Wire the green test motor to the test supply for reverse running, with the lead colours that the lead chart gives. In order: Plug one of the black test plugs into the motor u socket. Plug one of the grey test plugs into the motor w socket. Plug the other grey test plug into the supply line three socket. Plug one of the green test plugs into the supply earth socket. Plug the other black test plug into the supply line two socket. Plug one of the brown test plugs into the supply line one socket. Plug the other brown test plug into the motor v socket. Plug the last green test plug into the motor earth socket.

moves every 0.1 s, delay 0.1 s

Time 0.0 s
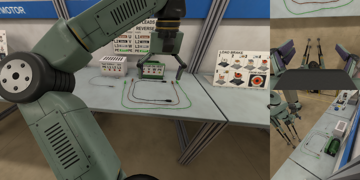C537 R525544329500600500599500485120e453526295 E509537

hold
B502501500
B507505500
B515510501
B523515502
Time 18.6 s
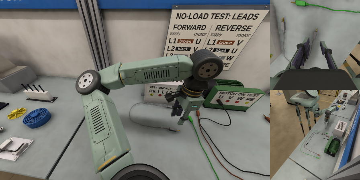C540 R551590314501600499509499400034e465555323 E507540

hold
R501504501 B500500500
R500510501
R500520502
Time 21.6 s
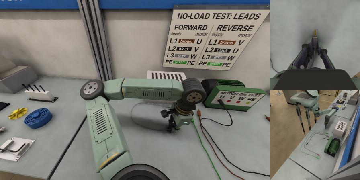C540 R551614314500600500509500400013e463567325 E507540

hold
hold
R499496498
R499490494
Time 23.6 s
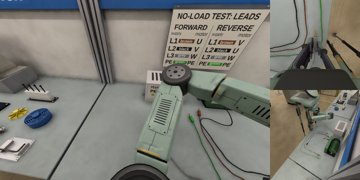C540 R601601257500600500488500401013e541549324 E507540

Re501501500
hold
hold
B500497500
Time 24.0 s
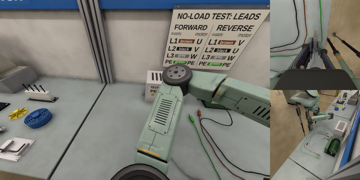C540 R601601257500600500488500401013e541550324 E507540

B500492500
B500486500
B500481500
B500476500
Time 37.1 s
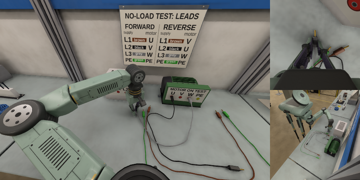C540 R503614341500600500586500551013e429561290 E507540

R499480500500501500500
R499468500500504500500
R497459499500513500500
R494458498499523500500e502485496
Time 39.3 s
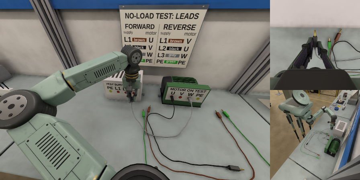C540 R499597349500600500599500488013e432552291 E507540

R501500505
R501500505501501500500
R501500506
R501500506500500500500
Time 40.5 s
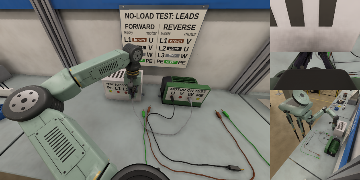C540 R500597356500600500599500488013e435552296 E507540

R501501509
R501501510
R501501508
hold
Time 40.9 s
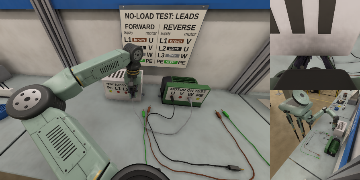C540 R500597358499600500599501487013e436552297 E507540

hold
R500501503
R500501500501500499500
R500501499500500500500
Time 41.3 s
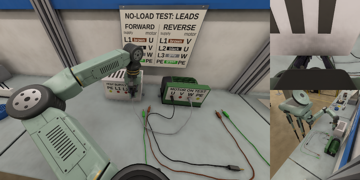C540 R500597358499600501599501487013e435552297 E507540

R500500498
R500500498499500500500
hold
hold
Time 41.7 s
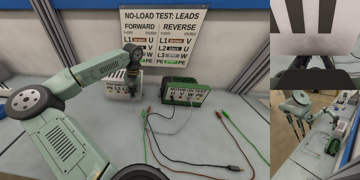C540 R500597357500600501599500488013e435552296 E507540

R500500500500500500500
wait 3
R500500499500500500521
hold
hold
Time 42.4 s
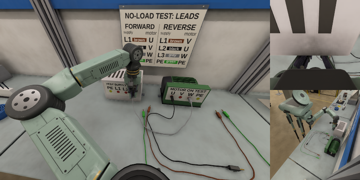C540 R500597357500600501599500488015e435552296 E507540

hold
hold
hold
R500499499
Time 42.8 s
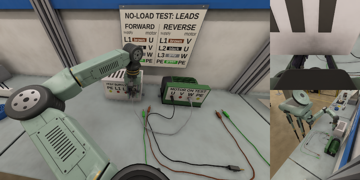C540 R500597357500600501599500488034e435552296 E507540

R499496496
R499492490
R500485483499499500500
R505482477499498500500
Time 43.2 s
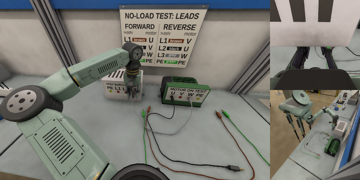C540 R500594354500600500599500488034e435552295 E507540

R515486471500496500500
R524496468499495500500
R530508468499493500500
R530518472499493499500
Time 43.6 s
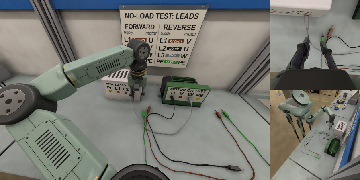C540 R507590342499600500600501494034e434547292 E507540

R521524481499495499500e502501504
R512525489e500503503
R505518496
R501509499
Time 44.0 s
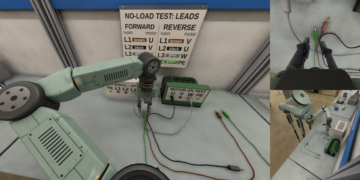C540 R515600334500600499600500500034e435547293 E507540

hold
hold
hold
R500504501
R500509501500499500491
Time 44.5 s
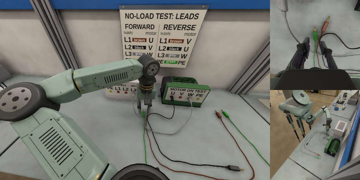C540 R515601334500600499600500500034e435548293 E507540

R500514500
R500518500501500500500
R500520501
R500519501
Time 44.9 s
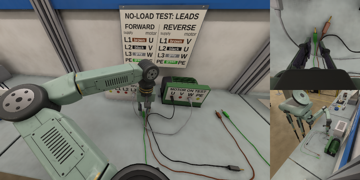C540 R515607335500600500600500501025e435550294 E507540

R500513500
R500507500
R500504500
hold
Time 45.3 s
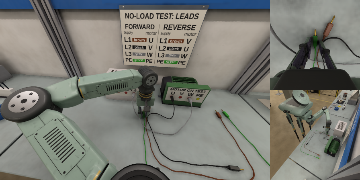C540 R515613335500600500600500501025e434553295 E507540

hold
R500500500500500500475
hold
hold
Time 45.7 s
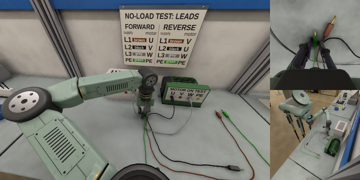C540 R515613335500600500600500501024e434553295 E507540

hold
hold
hold
hold
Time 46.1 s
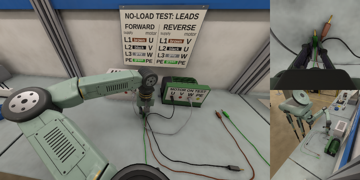C540 R515613335500600500600500501013e434553295 E507540

hold
R500497500
R500492500
R499480500
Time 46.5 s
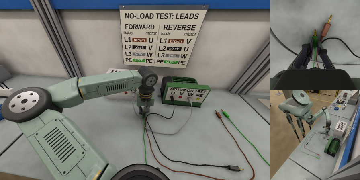C540 R515613335500600500600500501013e434553295 E507540

R497469501
R487461503
R477458505500501501500
R463465508500503500500
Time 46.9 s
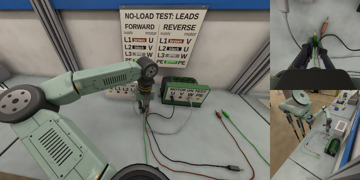C540 R513601335500600500600500501013e434549292 E507540

R452477510499504500500e485503474
R446489511499504501500
R445496512500503501500
R445500512500503501500e488505474
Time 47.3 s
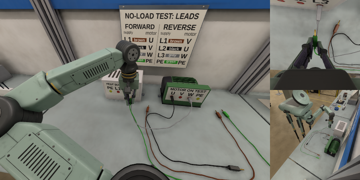C540 R494590339501600500600499496013e428550281 E507540

R445501512500504501500e492496473
R448502514501504501500e493500479
R455506515501503501500e494507489
R468512518500502501500
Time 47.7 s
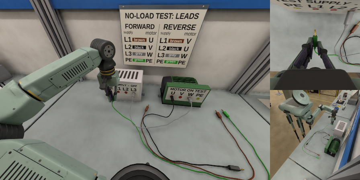C540 R471590345501600500600499491013e423552271 E507540

R482516519
R494513515
R499509509
hold
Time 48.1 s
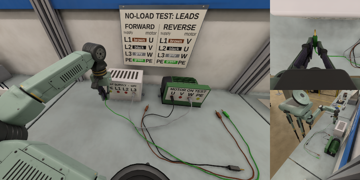C540 R462595351500600499599500489013e423555273 E507540

hold
hold
hold
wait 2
R501500502
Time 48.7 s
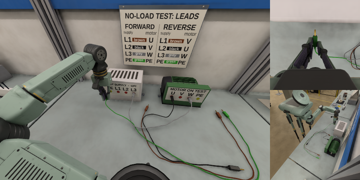C540 R462596352500600500599500489013e423556273 E507540

R501500504500501500500
R501501505
R501501505
R501500506
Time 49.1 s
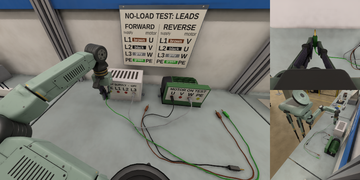C540 R462596354500600500599500488013e423556275 E507540

R501500506
R500500506
R500500505
R501500505
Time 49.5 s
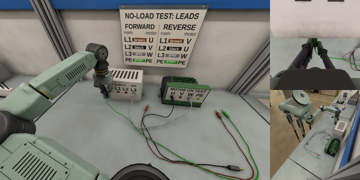C540 R462596356500600500599500488013e424556277 E507540

R501500506
R501500506
R501500506
R501500506501501500500
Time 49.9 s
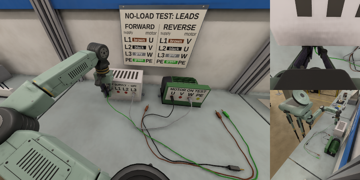C540 R463596359500600500599500488013e425556279 E507540

R501500507
R501500507
R502500507502500500500
R502501508
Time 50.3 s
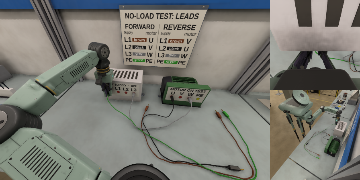C540 R463596361500600500599500487013e426556281 E507540

R502501509
R502501510
R501500507502500499500
hold
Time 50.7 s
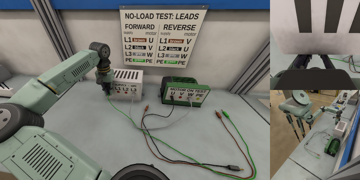C540 R463596362499600500599501488013e426556283 E507540

hold
R501500503502500500500
R501500500501500500500
R501500499500500500500
R500500499
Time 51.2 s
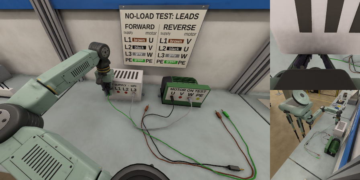C540 R463596362500600500599500488013e426556282 E507540

hold
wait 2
R501500499499500500521
hold
R500500499
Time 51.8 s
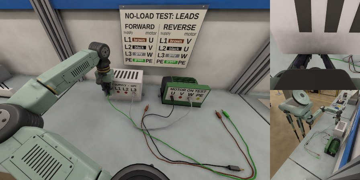C540 R463596362500600500599500488017e426556282 E507540

hold
hold
hold
R500498498
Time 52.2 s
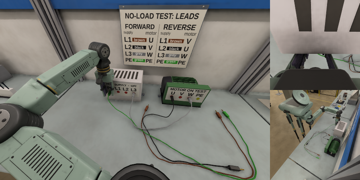C540 R463596361500600499599500488034e426556282 E507540

R500495495
R500489489500501500500
R502484482
R512484479500504500500
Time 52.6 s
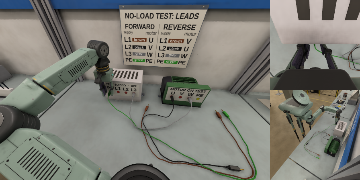C540 R463593358500600499599500487034e425555280 E507540

R528489480500509500500
R544495481500514500500
R557498481500517499500e508494514
R563499480499518499500e511493520
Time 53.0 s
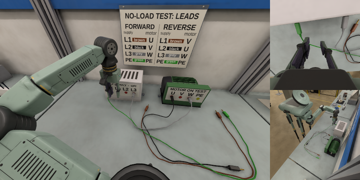C540 R477589349499600500596501472034e426552278 E507540

R564500479499519500500e515493526
R563500479500519500500e518494529
R565500477500520499500e522493531
R563500476499519499500e525492532
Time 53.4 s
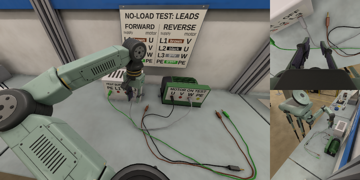C540 R505589340499600501584501446034e432549289 E507540

R563500473499519499500e529491534
R562500471499520499500e533490534
R560500469499520499500e536492534
R559499465500519499500e542504540
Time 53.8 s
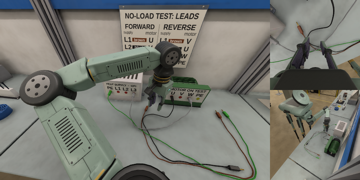C540 R531589329499600500565501424034e444544303 E507540

R558499462500519498500e547505539
R554500461499519499500
R552500458499519499500e556503532
R553500455499520499500e562505530
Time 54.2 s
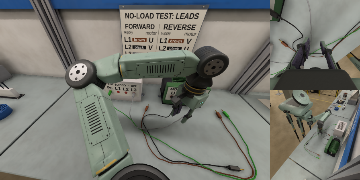C540 R555588312499600500541500409034e464543318 E507540

R551500455499520499500
R549499454500519499500e568500516
R549500453500518499500e573506513
R547504456499518499500
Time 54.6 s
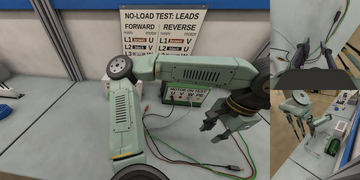C540 R577588293500600500513500401034e493544329 E507540

R544510459499517499500
R534518467500514499500
R522526479500508499500
R511525490499504499500
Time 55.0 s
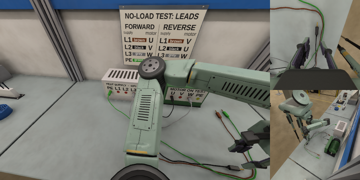C540 R594594277499600500490500400034e520545329 E507540

R504518497
R501509501500500499500
hold
hold
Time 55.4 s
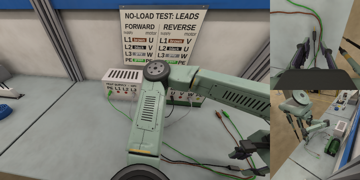C540 R596601275500600500488500401034e524548329 E507540

hold
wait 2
R501504500
R502509500500500500490
R502515501
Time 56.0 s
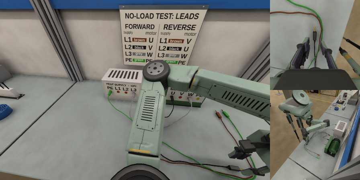C540 R596601275500600500488500401034e524548330 E507540

R502519501
R502520500
R501519500
R500514500
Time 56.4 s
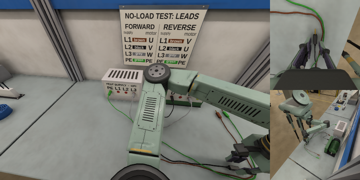C540 R597609275500600499488499401024e525552331 E507540

R500509500
R500504500
hold
hold
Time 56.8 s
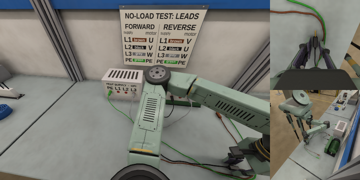C540 R597613275500600500488500401024e525554331 E507540

R500500500501500500476
hold
hold
hold
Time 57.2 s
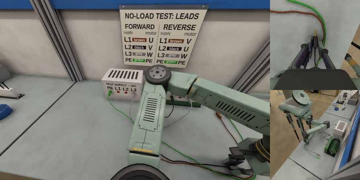C540 R597613275500600500488500401014e526553331 E507540

hold
hold
hold
hold
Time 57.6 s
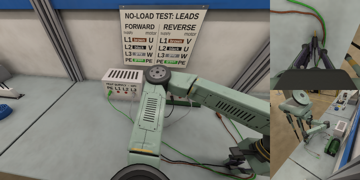C540 R597613275500600500488500401013e526553331 E507540

R500497500
R500491500
R499479501e496488497
R497467503500499500500e492484496
R490460511500495500500e482483497
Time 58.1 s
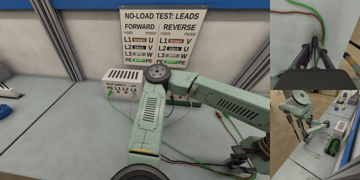C540 R597609275500600500488500401013e525551330 E507540

R482458520499491500500e471485499
R473467530499486501500e459489501
R466479538500483501500
R462490542500481501500
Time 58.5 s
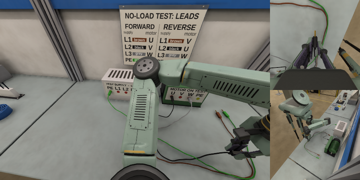C540 R589592283501600500501500400013e512545330 E507540

R460497543500480501500
R459500543500480501500
R459501542500480501500
R458501540501480501500e448505487
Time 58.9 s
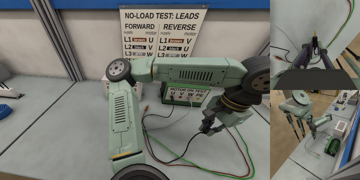C540 R572590301501600499530499404013e488548329 E507540

R457501538501480501500
R455500536500481501500
R453500534500481501500
R450500532500480501500e454501472
